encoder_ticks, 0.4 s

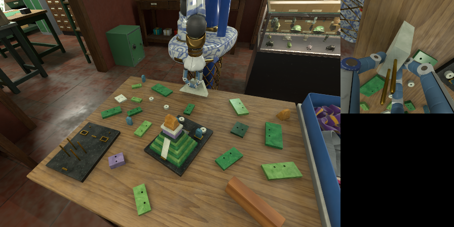R joints -36 32 1 119 -1 30 25, 377 240 884, -1 0 -100, 97 22 -1, 14, tips 0 -30 146, 4 5 145, -8 5 144. Torso joints 571. Base. Camera 929 580 1318, -53 -49 -69, -63 78 -7
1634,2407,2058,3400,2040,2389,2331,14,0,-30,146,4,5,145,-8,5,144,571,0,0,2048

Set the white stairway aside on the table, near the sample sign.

1594,2360,2010,3388,2078,2450,2478,0,0,-17,141,-9,-5,135,3,-1,137,571,0,0,2048
